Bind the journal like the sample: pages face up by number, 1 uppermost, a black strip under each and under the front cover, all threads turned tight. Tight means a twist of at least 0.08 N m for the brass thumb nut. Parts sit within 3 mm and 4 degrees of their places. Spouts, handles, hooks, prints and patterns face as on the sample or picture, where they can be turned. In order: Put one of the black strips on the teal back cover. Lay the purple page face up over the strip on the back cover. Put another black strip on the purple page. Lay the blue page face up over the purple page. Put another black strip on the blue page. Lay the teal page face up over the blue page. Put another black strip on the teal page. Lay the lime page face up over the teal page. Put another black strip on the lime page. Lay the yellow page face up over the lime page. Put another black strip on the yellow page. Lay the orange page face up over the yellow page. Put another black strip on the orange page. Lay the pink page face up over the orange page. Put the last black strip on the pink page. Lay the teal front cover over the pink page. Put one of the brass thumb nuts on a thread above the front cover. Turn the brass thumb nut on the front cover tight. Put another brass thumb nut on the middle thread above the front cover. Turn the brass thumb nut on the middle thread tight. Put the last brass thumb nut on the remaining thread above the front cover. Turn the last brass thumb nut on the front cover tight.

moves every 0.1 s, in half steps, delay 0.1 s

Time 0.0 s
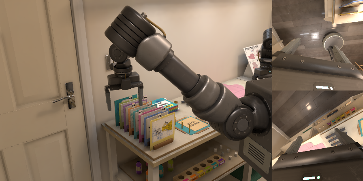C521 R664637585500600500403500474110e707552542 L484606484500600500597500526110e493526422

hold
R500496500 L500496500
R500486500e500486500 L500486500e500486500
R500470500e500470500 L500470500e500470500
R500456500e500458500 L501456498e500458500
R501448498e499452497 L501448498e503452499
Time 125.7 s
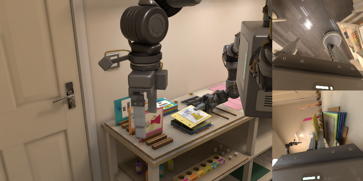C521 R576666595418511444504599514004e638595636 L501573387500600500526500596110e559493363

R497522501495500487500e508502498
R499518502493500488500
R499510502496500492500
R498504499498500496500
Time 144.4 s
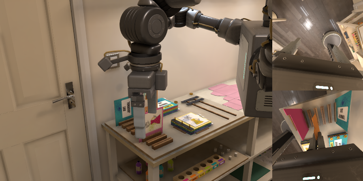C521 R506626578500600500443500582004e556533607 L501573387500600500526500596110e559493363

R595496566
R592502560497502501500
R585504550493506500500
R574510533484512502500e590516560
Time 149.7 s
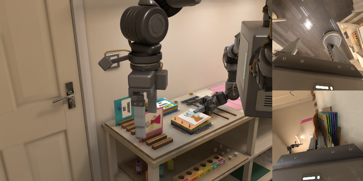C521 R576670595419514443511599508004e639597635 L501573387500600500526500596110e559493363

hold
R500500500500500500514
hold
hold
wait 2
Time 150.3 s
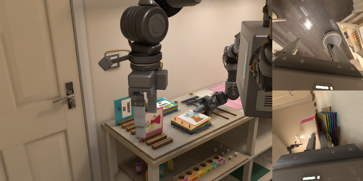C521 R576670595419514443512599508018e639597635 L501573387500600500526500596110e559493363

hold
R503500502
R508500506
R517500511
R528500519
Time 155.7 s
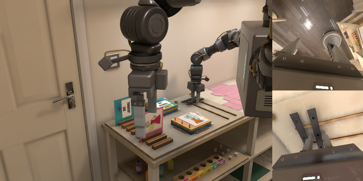C521 R592681661500600500557500418031e638575642 L501573387500600500526500596110e559493363

hold
hold
hold
hold
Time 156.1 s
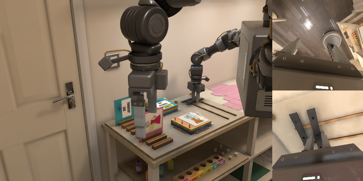C521 R592681661500600500557500418021e638575642 L501573387500600500526500596110e559493363

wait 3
R500492500
R498482499
R496468488500494500500
R492462473501486498500
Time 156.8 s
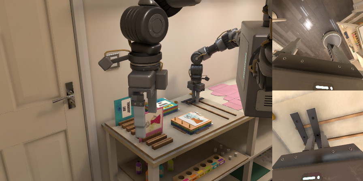C521 R592679661500600500557500418021e638574642 L501573387500600500526500596110e559493363

R482462454501474498500
R475468437501466498500
R470476427502462497500
R470478422501460496500
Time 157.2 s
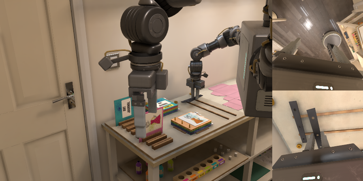C521 R588672653500600501570501429021e639571643 L501573387500600500526500596110e559493363

R470478422501458496500
R471480425501458498500
R469486424501460498500
R471490425502460497500e455522499
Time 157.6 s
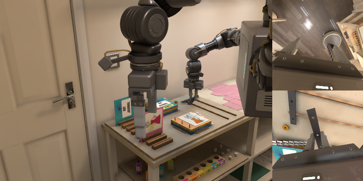C521 R582667637502600503588500452021e635574643 L501573387500600500526500596110e559493363

R470496422501460496500e443520498
R469500424501460496500e437518496
R470502422502458497500e432520493
R469502424501458498500e425512490
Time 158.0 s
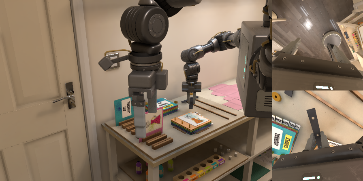C521 R576666621503600505598498479021e625578642 L501573387500600500526500596110e559493364

R469502424501460498500e421512488
R471502425501460496500e415510484
R470502422501460496500e406504478
R469502424502458497500e400496474
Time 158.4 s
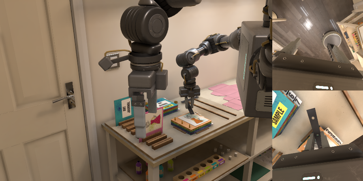C521 R570667606503600507600496508021e609581640 L501573387500600500526500596110e559493364

R469502424501460498500e400494466
R471502425501460498500e400494459
R473502426502460497500e397490452
R474502432502464497500e401482450
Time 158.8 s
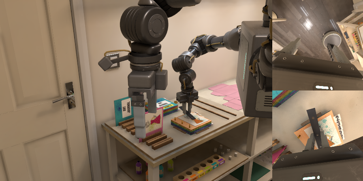C521 R564667590503600509593494536021e588580633 L501573387500600500526500596110e559493364

R479500445501472498500e421478456
R485500461498480499500e447480467
R493500478498488499500e469482482
Re481486489
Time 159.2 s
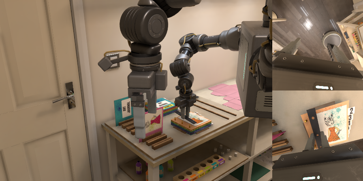C521 R559667578502599511583492555021e572576624 L501573387500600500526500596110e559493364

R500500500
R500500500500500500500
hold
hold
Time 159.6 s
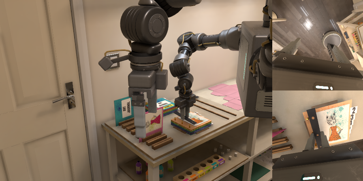C521 R559667577502599511582492557021e570575623 L501573387500600500526500596110e559493364

R494500494e488492492
R490502491e480488484
R482500488e475484480
R480500487e476488479
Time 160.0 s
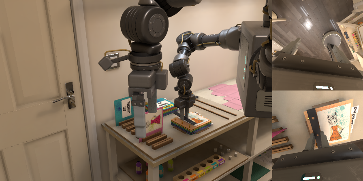C521 R558668576502599511582492557021e567573622 L501573387500600500526500596110e559493364

R485502490500500500500e481490485
R493504496e486490488
R498506499
R500510500
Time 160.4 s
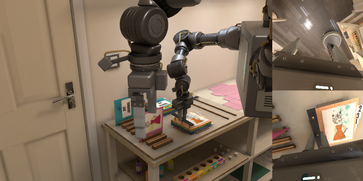C521 R555668574502599511582492557021e563571619 L501573387500600500526500596110e559493363

R502514501
R502516501
R501516498494500501500
R500516500489500502500
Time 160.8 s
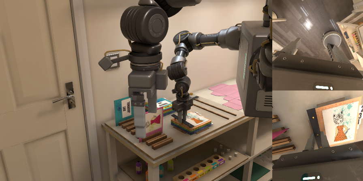C521 R555671575502599511582492557021e564573619 L501573387500600500526500596110e559493363

R502516501486500503500
R502514501486500503500
R500508500489500502500
hold
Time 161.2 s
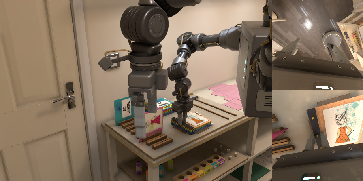C521 R555674575501600503582498557021e570575623 L501573387500600500526500596110e559493363

hold
hold
hold
hold
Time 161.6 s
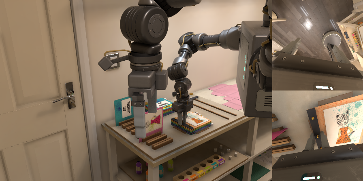C521 R555674574500600500582500557021e572575625 L501573387500600500526500596110e559493363

R500500500500500500510
R500500500500500500507
hold
hold
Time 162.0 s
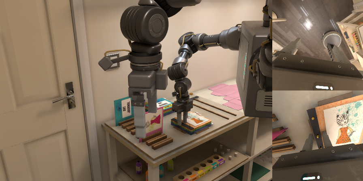C521 R555674574500600500582500557028e572575625 L501573387500600500526500596110e559493363

R500498500
R500488500
R498476499500498500500
R491456496500490500500
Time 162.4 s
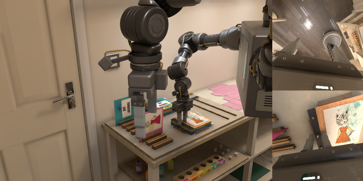C521 R555673574500600500582500557028e572575625 L501573387500600500526500596110e559493363

R483442493500482500500
R473434487500472500500
R465436484500464500500
R460438480500458500500
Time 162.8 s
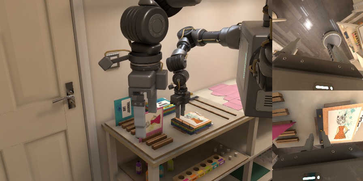C521 R551661572500600500572500569028e569567624 L501573387500600500526500596110e559493363

R460438480500458500500e468442479
R460438480500460500500e469426474
R462436482500460500500e473424472
R462438482500460500500
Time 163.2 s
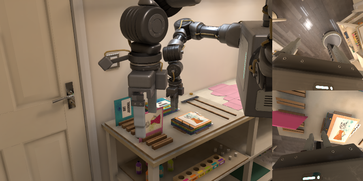C521 R542648569500600500549500587028e563555620 L501573387500600500526500596110e559493363

R460440480500458500500
R459446482500458500500
R457456481500460500500
R456470480500460500500
